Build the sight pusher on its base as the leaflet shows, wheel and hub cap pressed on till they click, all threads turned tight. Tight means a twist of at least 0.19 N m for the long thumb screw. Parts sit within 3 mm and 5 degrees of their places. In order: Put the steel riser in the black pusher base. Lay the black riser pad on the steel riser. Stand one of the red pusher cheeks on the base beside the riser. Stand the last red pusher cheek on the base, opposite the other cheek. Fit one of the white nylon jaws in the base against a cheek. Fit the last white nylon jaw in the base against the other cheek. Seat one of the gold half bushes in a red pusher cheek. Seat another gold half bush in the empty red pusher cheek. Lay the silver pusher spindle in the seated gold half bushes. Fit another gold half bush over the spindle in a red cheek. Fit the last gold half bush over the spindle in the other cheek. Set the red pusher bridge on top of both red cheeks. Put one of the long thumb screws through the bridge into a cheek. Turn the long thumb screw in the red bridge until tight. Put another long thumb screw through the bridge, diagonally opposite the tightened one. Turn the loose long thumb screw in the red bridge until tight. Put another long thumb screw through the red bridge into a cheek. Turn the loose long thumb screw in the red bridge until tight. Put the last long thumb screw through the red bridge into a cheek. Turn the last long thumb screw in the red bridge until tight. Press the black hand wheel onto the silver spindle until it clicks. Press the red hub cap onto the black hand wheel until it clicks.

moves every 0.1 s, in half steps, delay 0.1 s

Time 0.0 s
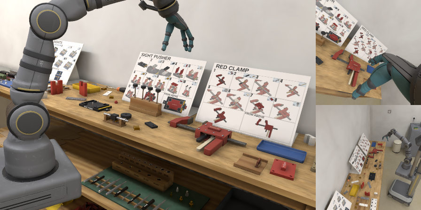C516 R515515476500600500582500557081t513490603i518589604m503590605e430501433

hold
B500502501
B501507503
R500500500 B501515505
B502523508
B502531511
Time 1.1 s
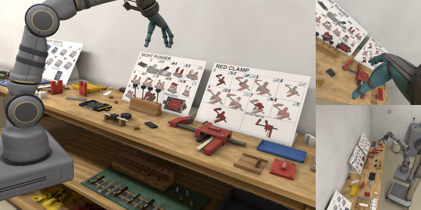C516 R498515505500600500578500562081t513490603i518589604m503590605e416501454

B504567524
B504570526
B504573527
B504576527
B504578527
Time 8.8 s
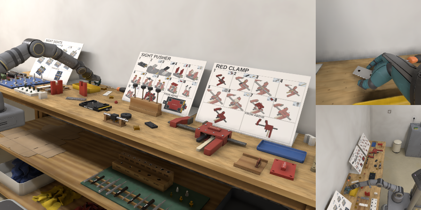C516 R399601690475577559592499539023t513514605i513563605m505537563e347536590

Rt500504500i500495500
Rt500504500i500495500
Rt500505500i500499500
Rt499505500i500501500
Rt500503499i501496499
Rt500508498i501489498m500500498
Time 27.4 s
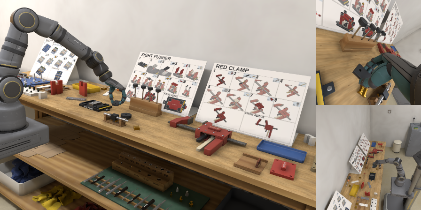C516 R455588557500600500599500489025t512518605i520555606m506555605e373503518

R409500569500544500500
R409502567500544500500
R411502568500542500500
R420508558499538502500
R436514546499530502500
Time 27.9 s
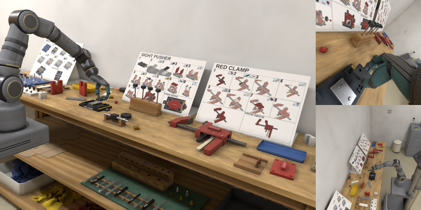C516 R435588573501600500590499457025t512518605i520555606m506555605e370505525

R460518530499520502500
R480518517
R494514507
hold
hold
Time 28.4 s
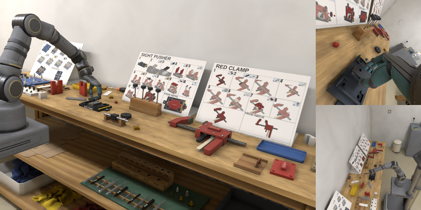C516 R426591580500600500583500444025t512518605i520555606m506555605e369508531

hold
Rt501519495i499490497
hold
hold
hold
hold
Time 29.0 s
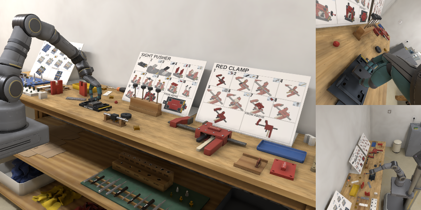C516 R426592580500600500583500444025t512518605i520555606m506555605e369508531

hold
R502500499
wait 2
R502498499500502500500
R503498497498502499500
R506496495496504501500
R507498492
R509498492496504501500t503519495
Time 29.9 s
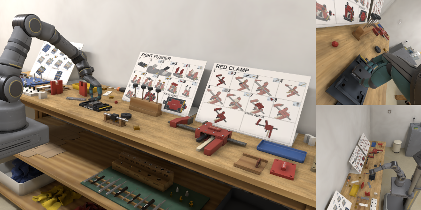C516 R426591579500600498582499443025t512518605i521555606m506555605e369508532

hold
hold
R502500499498502499500
hold
hold
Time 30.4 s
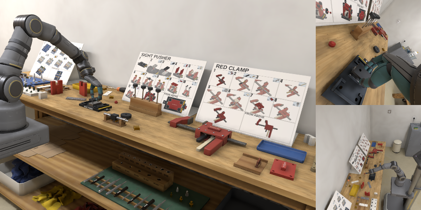C516 R427591578500600496581498441025t512518605i521555606m506555605e370509532

hold
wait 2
R500502500500498500500
R500504500500496500500
R500508500
R500512500498496499500
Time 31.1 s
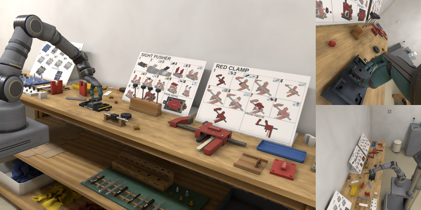C516 R427592578500600496582498442025t512518605i521555606m506555605e370509532

R500514500
R500512500
hold
hold
hold
